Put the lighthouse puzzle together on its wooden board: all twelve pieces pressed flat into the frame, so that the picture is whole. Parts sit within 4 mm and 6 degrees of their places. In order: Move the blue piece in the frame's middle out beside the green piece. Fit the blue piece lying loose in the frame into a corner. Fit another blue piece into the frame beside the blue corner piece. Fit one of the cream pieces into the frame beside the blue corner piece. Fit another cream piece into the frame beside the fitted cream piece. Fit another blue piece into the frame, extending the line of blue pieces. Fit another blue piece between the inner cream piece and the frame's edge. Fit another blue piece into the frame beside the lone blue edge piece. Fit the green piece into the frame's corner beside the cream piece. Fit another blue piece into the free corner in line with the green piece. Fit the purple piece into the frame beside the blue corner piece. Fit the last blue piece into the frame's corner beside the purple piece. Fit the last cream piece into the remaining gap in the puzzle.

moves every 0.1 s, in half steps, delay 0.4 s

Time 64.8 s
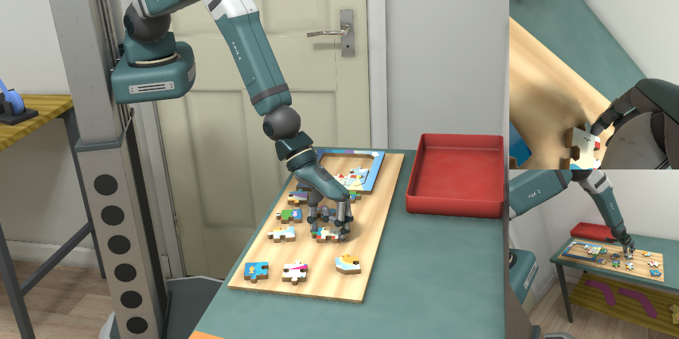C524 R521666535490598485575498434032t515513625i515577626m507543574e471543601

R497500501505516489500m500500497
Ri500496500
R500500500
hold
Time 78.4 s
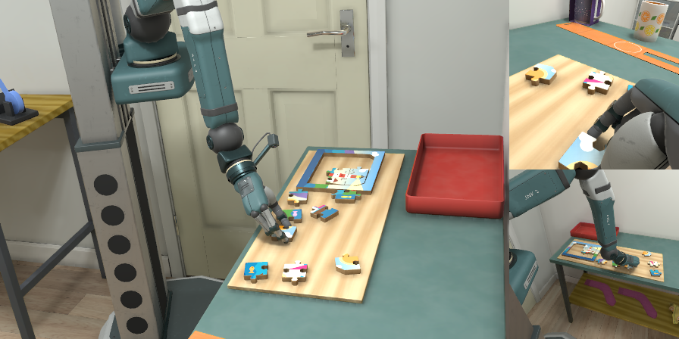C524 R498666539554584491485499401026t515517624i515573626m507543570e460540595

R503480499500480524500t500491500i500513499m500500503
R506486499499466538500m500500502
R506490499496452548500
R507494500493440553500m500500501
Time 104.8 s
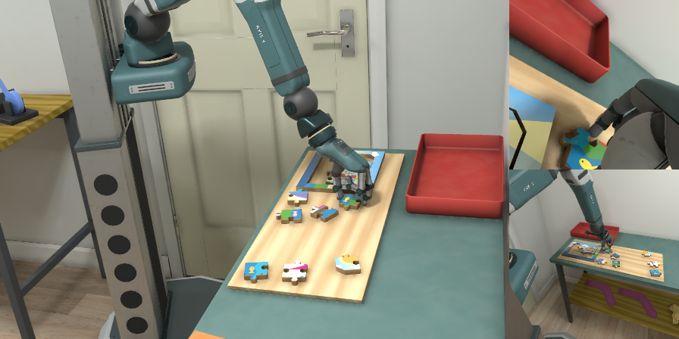C524 R537666568499600497577499436029t515516625i515576626m507544572e481537614

Rt500505500i500494500m500500501
hold
Rt500505500i500494500
Rt500503499i500496499
R500498500m500500498
R500494500m500500497
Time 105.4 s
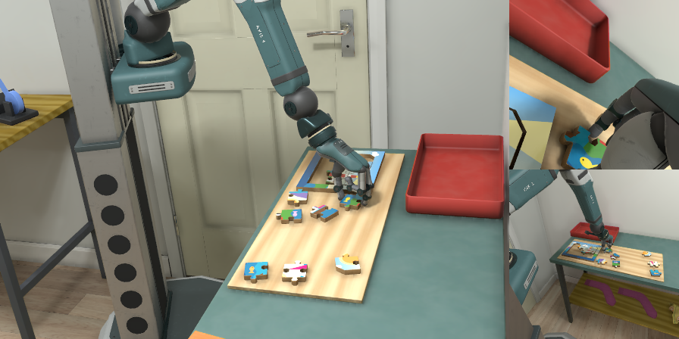C524 R537666568499600497577499436026t515519625i515574626m507544574e481537614

R499484502
R499474502m500500497
R495470514498498496500
R490472537493496493500
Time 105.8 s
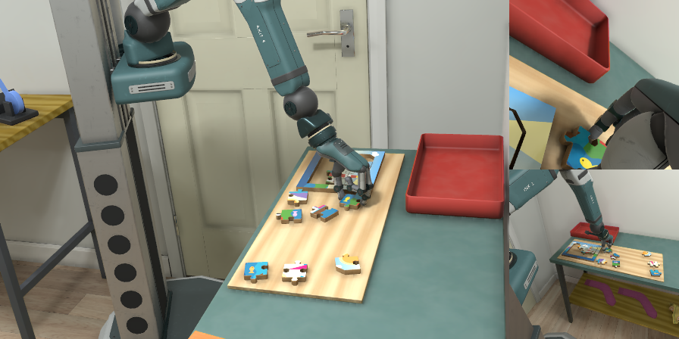C524 R538665568499600497577499436025t515519624i515573625m507544573e481536614

R478478567491492489500
R469482595487488487500
R463492615491484492500
R463502622497482501500
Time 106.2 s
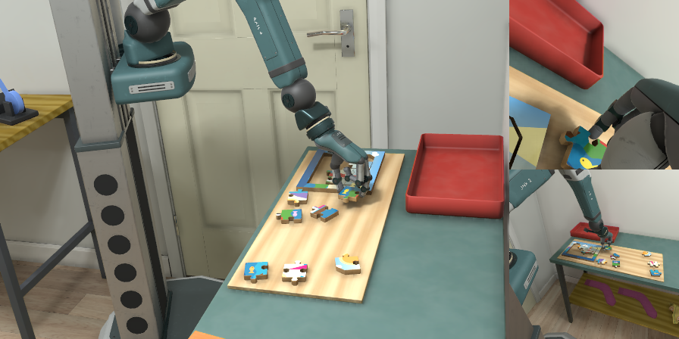C524 R537661570501600496577497437025t515519624i515573625m507544570e480533615

R469512614506482509500
R474518599509484516500
R482522573509488516500
R491518542508492510500
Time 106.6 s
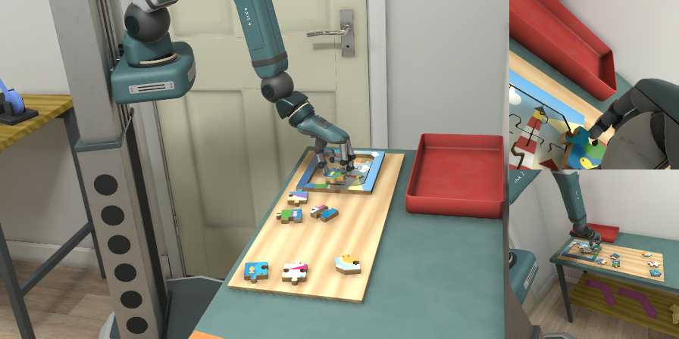C524 R531658590509599489582487445025t515519624i515573625m507544570e479525622

R498510521504496505500
hold
hold
hold
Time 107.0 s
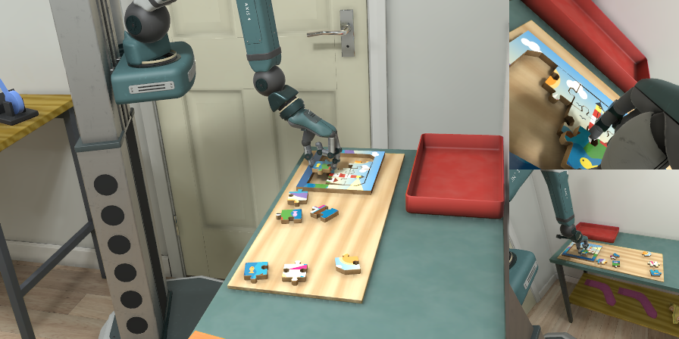C524 R525661607501600495588497453025t515519624i515573625m507544570e482523629

hold
R501504498
R499506497499498502500
R498508499
R500506500
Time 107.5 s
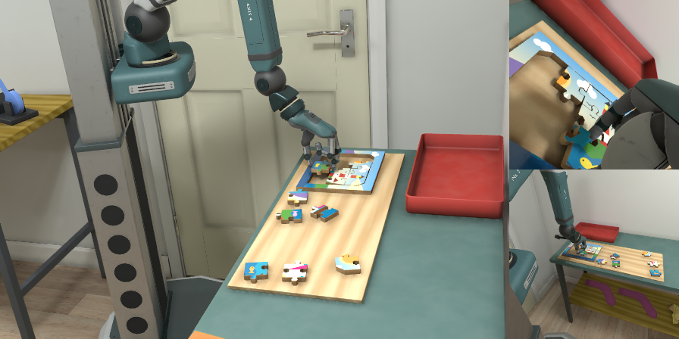C524 R525662609500600496589498454025t515519624i515573625m507544570e482523630

R500504500
hold
hold
R500502500t500502500i501499500
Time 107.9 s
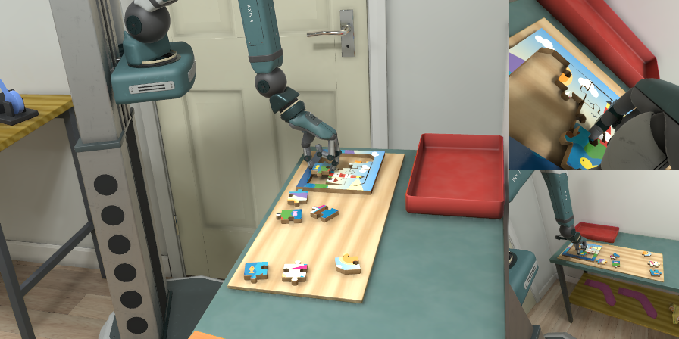C524 R525663609499600495589499455025t515519624i515573625m507544570e483524630

R500500500t499500500i500500501
Rt500498500i500502500
R500498500t500495500i500504500
R500492500t501490500i500511499m500500501
R500486500t500492500i500511500m500500503
R500484500t500495500i500507500m500500504
